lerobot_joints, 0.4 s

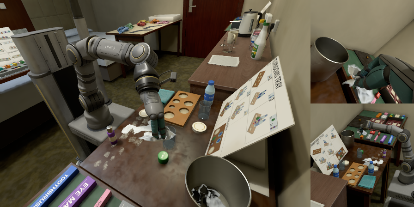R joints 18 10 13 83 -48 56 68, 551 -155 194, 21 -20 -96, 53 -80 28, 0, tips 13 31 106, 19 40 105, 3 38 106. Torso joints 269. Base. Camera 687 -379 481, -44 69 -58, 86 50 -7
{"j1.pos": 17.6, "j2.pos": 9.6, "j3.pos": 13.3, "j4.pos": 82.9, "j5.pos": -48.2, "j6.pos": 56.3, "j7.pos": 68.4, "grip.pos": 0, "thumb_x.pos": 12.7, "thumb_y.pos": 31.0, "thumb_z.pos": 105.6, "index_x.pos": 19.4, "index_y.pos": 39.7, "index_z.pos": 104.7, "middle_x.pos": 3.0, "middle_y.pos": 38.4, "middle_z.pos": 106.0, "t1.pos": 268.9, "forward.pos": 0.0, "left.pos": 0.0, "turn_left.pos": 0.0}

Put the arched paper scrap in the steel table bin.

{"j1.pos": 21.2, "j2.pos": 27.2, "j3.pos": 18.0, "j4.pos": 64.8, "j5.pos": -54.3, "j6.pos": 36.7, "j7.pos": 53.8, "grip.pos": 0, "thumb_x.pos": 14.5, "thumb_y.pos": 49.6, "thumb_z.pos": 98.6, "index_x.pos": 16.7, "index_y.pos": 31.3, "index_z.pos": 101.2, "middle_x.pos": 4.0, "middle_y.pos": 32.6, "middle_z.pos": 102.8, "t1.pos": 268.6, "forward.pos": 0.0, "left.pos": -0.1, "turn_left.pos": 0.0}
